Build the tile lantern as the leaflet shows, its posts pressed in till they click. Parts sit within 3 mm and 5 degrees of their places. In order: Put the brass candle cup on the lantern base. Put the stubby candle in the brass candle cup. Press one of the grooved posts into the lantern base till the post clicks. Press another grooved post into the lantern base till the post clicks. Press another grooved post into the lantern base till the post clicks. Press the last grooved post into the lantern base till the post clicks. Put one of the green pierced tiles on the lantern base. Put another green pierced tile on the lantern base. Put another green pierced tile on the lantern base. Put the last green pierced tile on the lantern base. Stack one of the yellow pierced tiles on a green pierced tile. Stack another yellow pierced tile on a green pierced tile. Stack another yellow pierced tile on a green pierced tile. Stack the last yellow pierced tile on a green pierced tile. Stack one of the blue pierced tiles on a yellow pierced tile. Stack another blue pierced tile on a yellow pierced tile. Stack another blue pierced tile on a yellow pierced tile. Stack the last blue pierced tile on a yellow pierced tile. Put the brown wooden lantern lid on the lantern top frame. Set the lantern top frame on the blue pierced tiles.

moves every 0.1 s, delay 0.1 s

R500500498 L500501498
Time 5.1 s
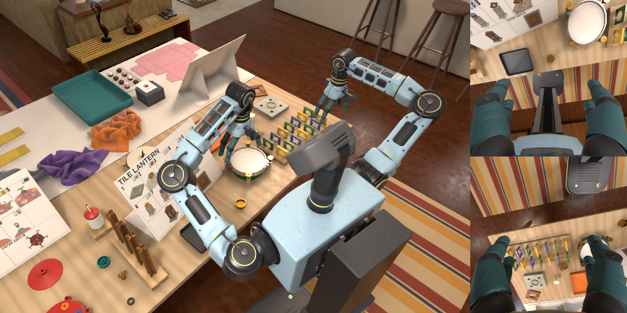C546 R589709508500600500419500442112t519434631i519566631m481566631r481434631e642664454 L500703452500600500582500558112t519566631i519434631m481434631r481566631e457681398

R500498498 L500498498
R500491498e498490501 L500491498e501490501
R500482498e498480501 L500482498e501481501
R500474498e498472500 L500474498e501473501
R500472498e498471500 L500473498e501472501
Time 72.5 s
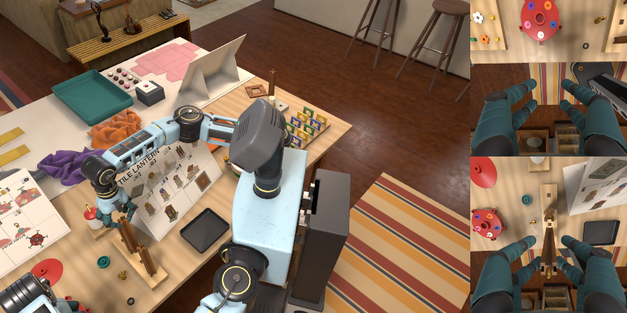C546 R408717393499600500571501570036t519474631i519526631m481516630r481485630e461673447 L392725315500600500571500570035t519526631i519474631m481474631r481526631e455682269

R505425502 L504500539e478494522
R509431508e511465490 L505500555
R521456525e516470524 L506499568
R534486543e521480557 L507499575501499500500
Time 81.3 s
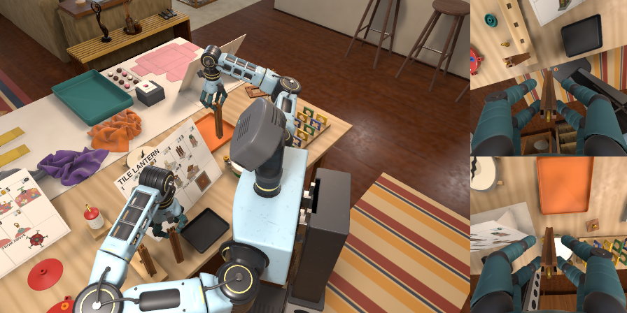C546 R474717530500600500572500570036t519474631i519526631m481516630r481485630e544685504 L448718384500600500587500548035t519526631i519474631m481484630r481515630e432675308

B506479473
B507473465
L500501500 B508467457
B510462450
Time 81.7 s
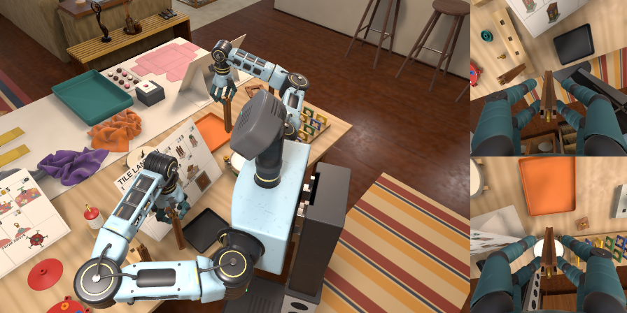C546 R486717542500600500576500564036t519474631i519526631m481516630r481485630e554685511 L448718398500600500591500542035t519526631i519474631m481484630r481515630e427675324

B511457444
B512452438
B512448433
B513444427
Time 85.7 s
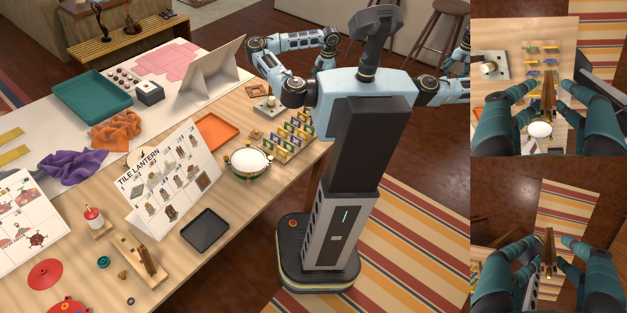C546 R743717583500600500586500450036t519474631i519526631m481516630r481485630e737685508 L591718574500600500570500429035t519526631i519474631m481484630r481515630e517676563

L445503547
L442503549
L442503549
L441502549
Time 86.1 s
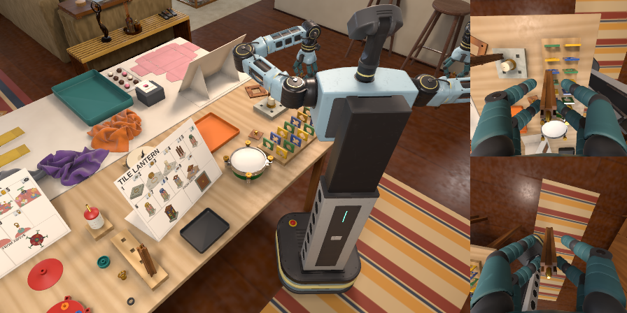C546 R743717583500600500586500450036t519474631i519526631m481516630r481485630e737685508 L572719589501600500570499429035t519526631i519474631m481484630r481515630e505679555

L441503549
L441503550
L442505549
L449513543e502501502
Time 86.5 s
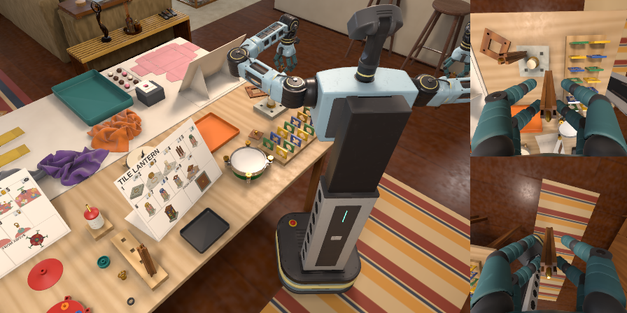C546 R743717583500600500586500450036t519474631i519526631m481516630r481485630e737685508 L551720607501600499570499429035t519526631i519474631m481484630r481515630e501681551

L459522534
L474531521
L488534510
L497529502
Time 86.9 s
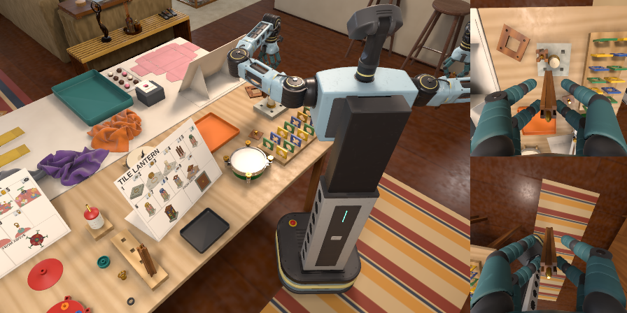C546 R743717583500600500586500450036t519474631i519526631m481516630r481485630e737685508 L535727620501600499570499429035t519526631i519474631m481484630r481515630e501682551

L501521499
L501514498
L501510498
L501506499
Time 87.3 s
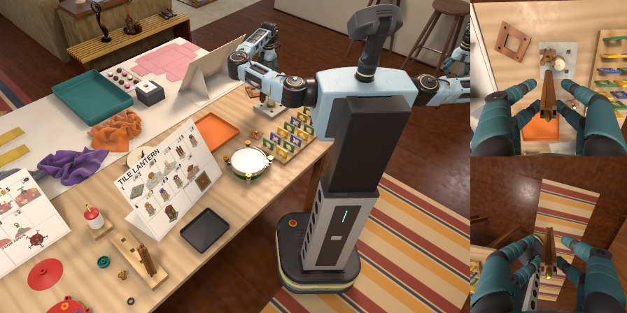C546 R743717583500600500586500450036t519474631i519526631m481516630r481485630e737685508 L534735621500600500570500429035t519526631i519474631m481484630r481515630e500685551

L502504499
hold
L502502498
L501501498
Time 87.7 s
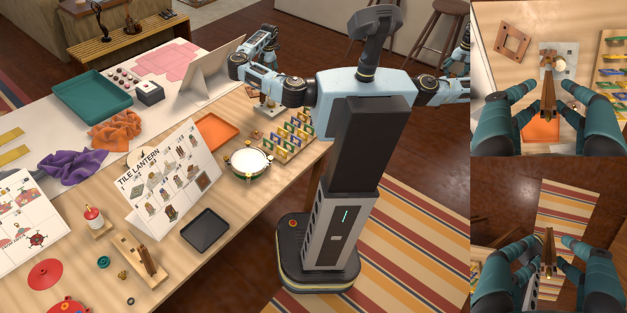C546 R743717583500600500586500450036t519474631i519526631m481516630r481485630e737685508 L534737621500600500570500429035t519526631i519474631m481484630r481515630e500686551

hold
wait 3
L502500498
L504499498
hold
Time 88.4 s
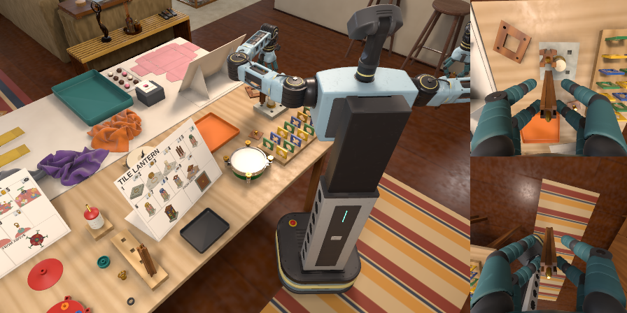C546 R743717583500600500586500450036t519474631i519526631m481516630r481485630e737685508 L534737621500600500570500429035t519526631i519474631m481484630r481515630e500686551

hold
hold
L501501498
L500504498
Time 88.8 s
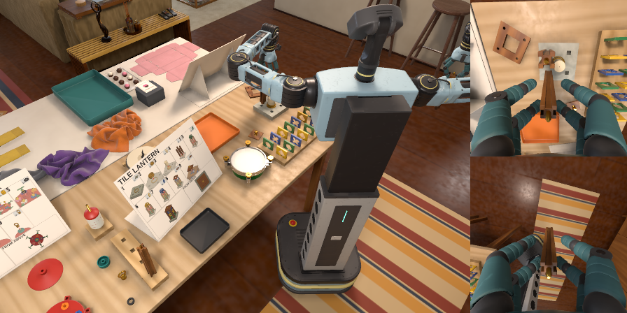C546 R743717583500600500586500450036t519474631i519526631m481516630r481485630e737685508 L534737621500600500570500429035t519526631i519474631m481484630r481515630e501686551

L498507498
L498508498
L499508498
L501507498
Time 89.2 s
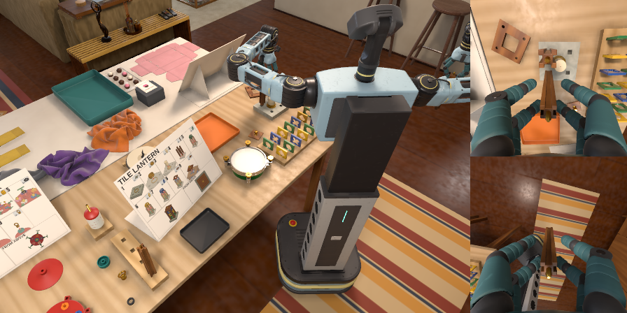C546 R743717583500600500586500450036t519474631i519526631m481516630r481485630e737685508 L534739621500600500570500429035t519526631i519474631m481484630r481515630e500686551

L502506498
hold
hold
L500504499
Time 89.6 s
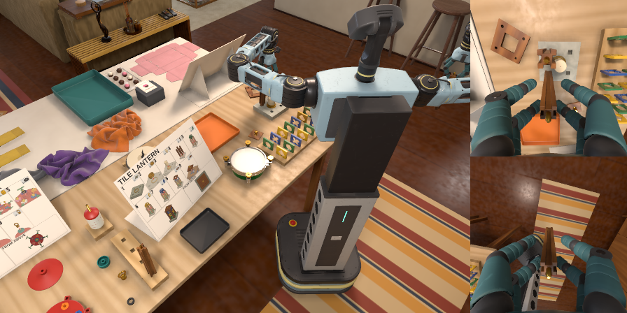C546 R743717583500600500586500450036t519474631i519526631m481516630r481485630e737685508 L534740620500600500570500429035t519526631i519474631m481485630r481515629e500687551

hold
hold
L501500498
L501496498
L501494499
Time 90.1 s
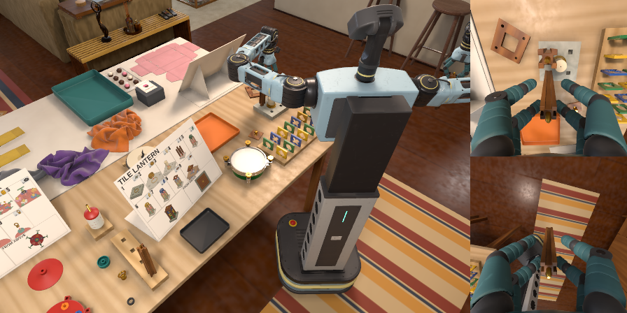C546 R743717583500600500586500450036t519474631i519526631m481516630r481485630e737685508 L534740620500600500570500429035t519526631i519474631m481485630r481515629e500687551

L501492499500500500500
L502494498
hold
hold
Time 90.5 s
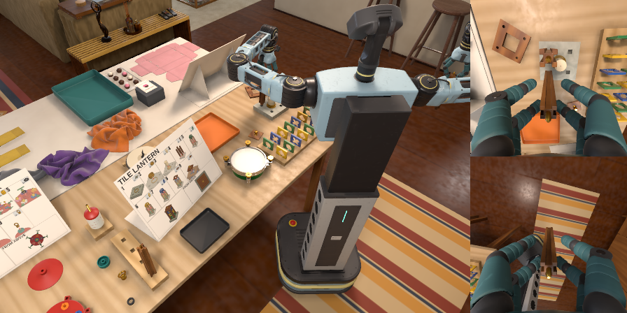C546 R743717583500600500586500450036t519474631i519526631m481516630r481485630e737685508 L533738621500600500570500429035t519526631i519474631m481485630r481515629e500686551

hold
hold
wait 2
L500503498
L499507498
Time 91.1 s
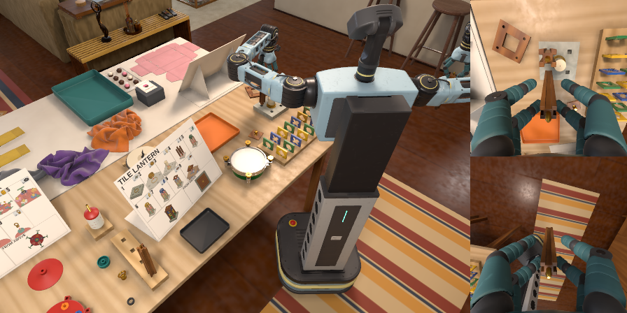C546 R743717583500600500586500450036t519474631i519526631m481516630r481485630e737685508 L534738620500600500570500429035t519526631i519474631m481485630r481515629e500686551

L499509498
L500509499
hold
hold
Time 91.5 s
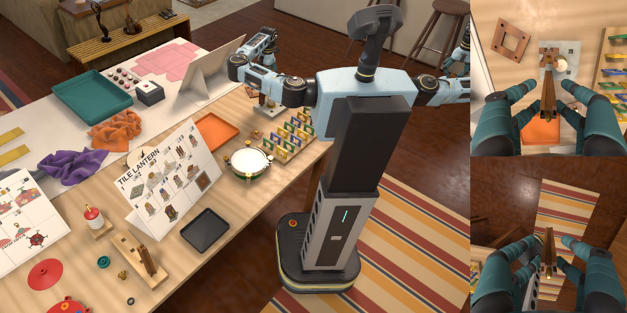C546 R743717583500600500586500450036t519474631i519526631m481516630r481485630e737685508 L533741620500600500570500429035t519526631i519474631m481485630r481515629e500687550

hold
L501500498
hold
L501501498
L501503498
L501506499
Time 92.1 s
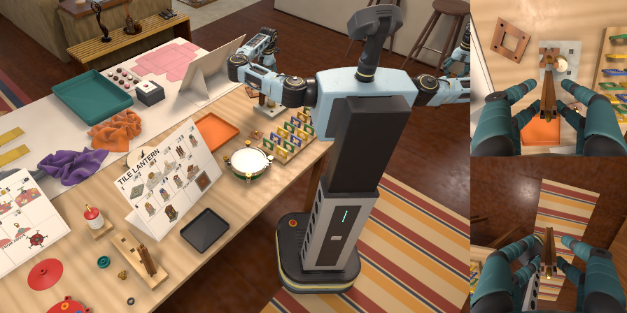C546 R743717583500600500586500450036t519474631i519526631m481516630r481485630e737685508 L533741620500600500570500429035t519526631i519474631m481485630r481515629e500687550

L501508499
L501507499
L501506499
L501506498
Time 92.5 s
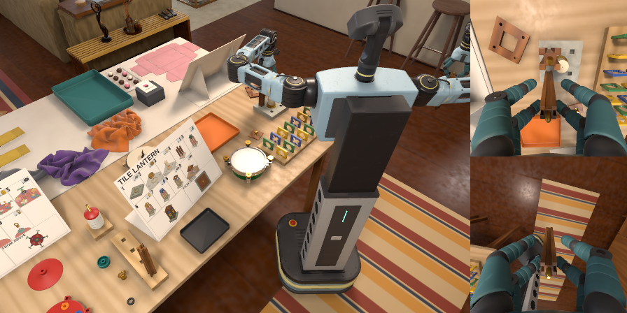C546 R743717583500600500586500450036t519474631i519526631m481516630r481485630e737685508 L533743621500600500570500429035t519526631i519474631m481485630r481515629e500688551

L501508498
L501509499
L501511499
L501512499
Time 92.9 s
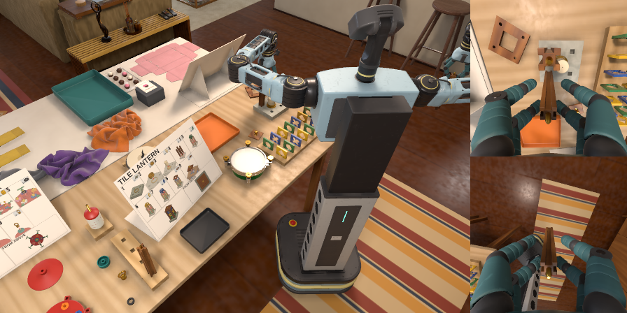C546 R743717583500600500586500450036t519474631i519526631m481516630r481485630e737685508 L533744621499600500570500429035t519526631i519474631m481485629r481514629e500688551

L501513498
L500512499
L500512499
hold
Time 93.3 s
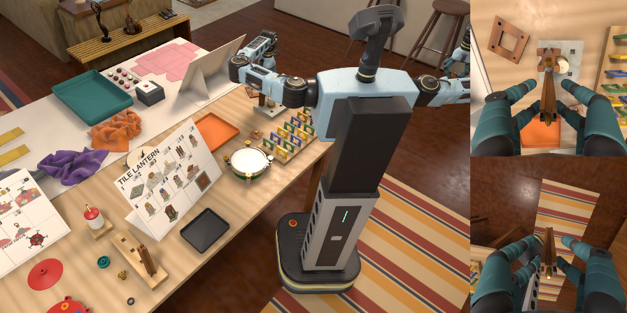C546 R743717582500600500586500450036t519474631i519526631m481516630r481485630e737684509 L533745621499600500570501429035t519526631i519474631m481486628r481514628e501689551

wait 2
L500509499m500507498r500493498
L500507499m500499500r500500501
L500505499t500502500i500498500m500498500r500502500
L500502499t500501500i500499500
L501490498
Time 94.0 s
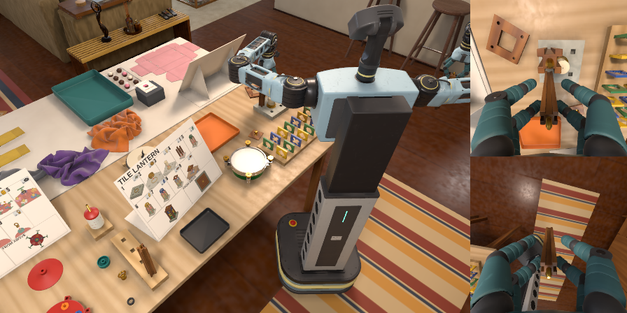C546 R743717583500600500586500450036t519474631i519526631m481516630r481485630e737685509 L533746621499600499570500429037t519527631i519474631m481484629r481518629e501689551

L501477497t500499500i500501500
L500460495r500496499
L494449493500497500500
L476452482500490500500r500496499
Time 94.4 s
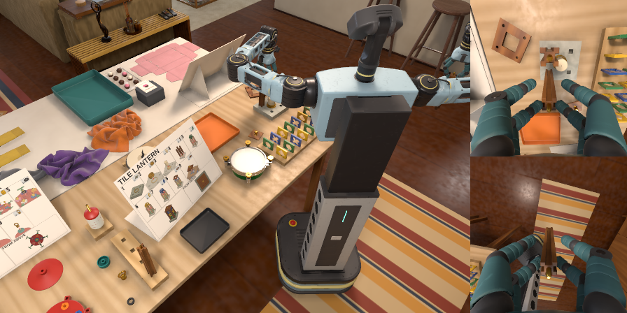C546 R743717583500600500586500450036t519474631i519526631m481516630r481485630e737685508 L533737620500600500570500429036t519526631i519474631m481483629r481518629e500687550

L457463470500483500500m500494501r500505501
L443474460500478500500m500492502r500508502
L439479456499476500500m500492502r500509502
L441482458499476500500r500506502
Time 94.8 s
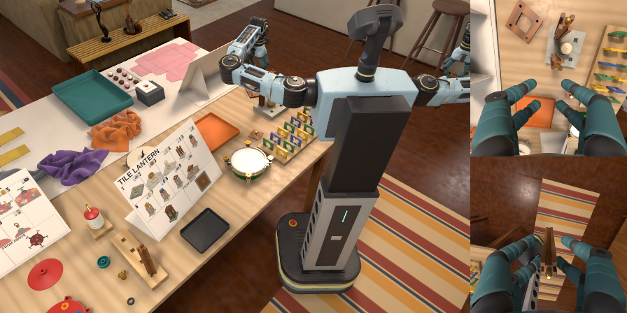C546 R743717583500600500586500450036t519474631i519526631m481516630r481485630e737685508 L518724611500600501583501444036t519526631i519474631m481479630r481521629e493683541

L447484461499478500500m500497501r500504501
L456487468499481500500
L464490473499485500500
L475493481499489501500
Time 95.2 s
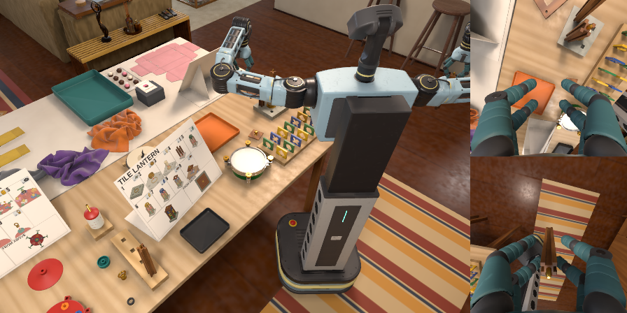C546 R743717583500600500586500450036t519474631i519526631m481516630r481485630e737685508 L500719598501600501594500466036t519526631i519474631m481475631r481525631e485682525

L484496486499493501500m500499500
L492498492
hold
hold
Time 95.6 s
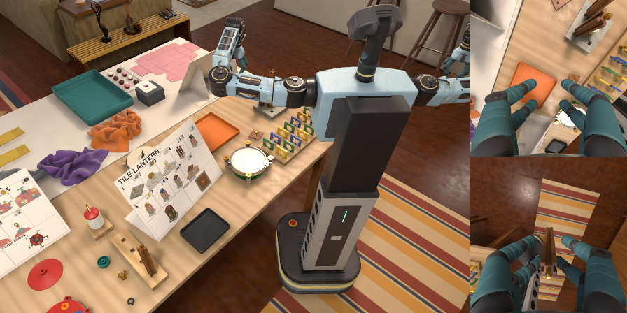C546 R743717583500600500586500450036t519474631i519526631m481516630r481485630e737685508 L494717594500600500597500474036t519526631i519474631m481474631r481526631e484682519

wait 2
B500501505
B499504513
B498507523
B497510532
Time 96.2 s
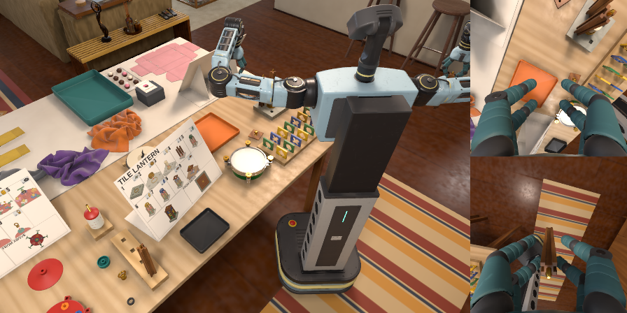C546 R741717585500600500587500451036t519474631i519526631m481516630r481485630e736685510 L492717592500600500597500476036t519526631i519474631m481474631r481526631e483682517

B497512541
B496515549
L502500499 B495517557
B494519564
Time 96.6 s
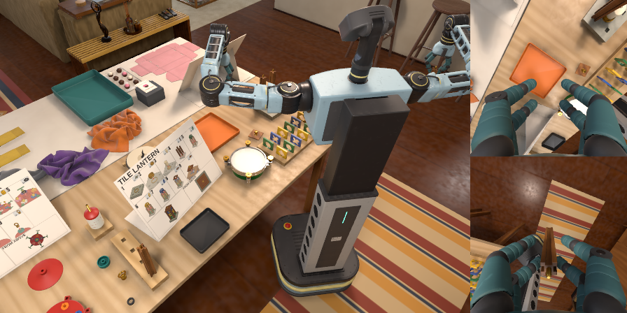C546 R724717597500600500592500461036t519474631i519526631m481516630r481485630e728685523 L476717576500600500599500487036t519526631i519474631m481474631r481526631e475682501

B494521569
B493522574
B493523579
B492525583
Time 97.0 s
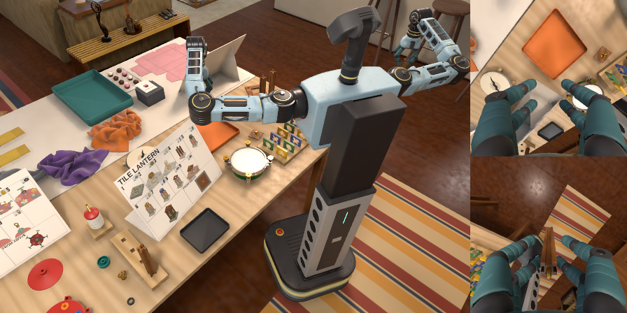C546 R693718616500600499598500480036t519474631i519526631m481516630r481485630e711685541 L454717547500600499600501506036t519526631i519474631m481474631r481526631e467683470

B492526585
B492526586
B493525585
B493524584
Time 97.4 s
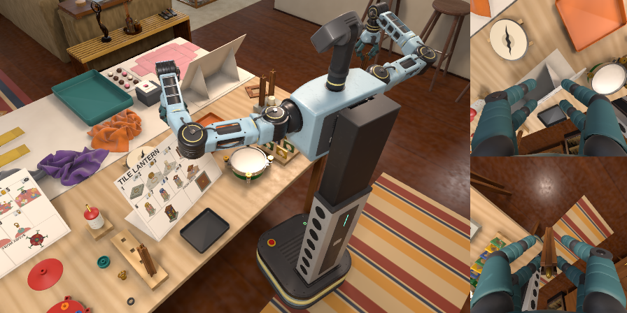C546 R649717627500600500600500504036t519474631i519526631m481516630r481485630e685685560 L433717502500600500595500530036t519526631i519474631m481474631r481526631e465683431

B492524581
B492523578
B493522573
B494520567
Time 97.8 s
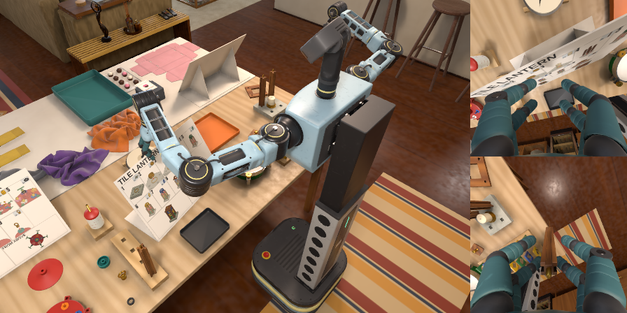C546 R605717629500600500596500528036t519474631i519526631m481516630r481485630e656685572 L425717457500600500586500552036t519526631i519474631m481474631r481526631e473683395

B495518560
B496516554
B496513546
B497511537
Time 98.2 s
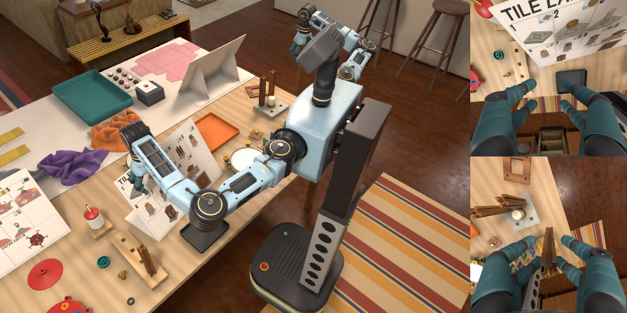C546 R572717623500600500590500545036t519474631i519526631m481516630r481485630e632685576 L426717421500600500575500566036t519526631i519474631m481474631r481526631e484683370

B498508527
B499506518
B499503509
hold
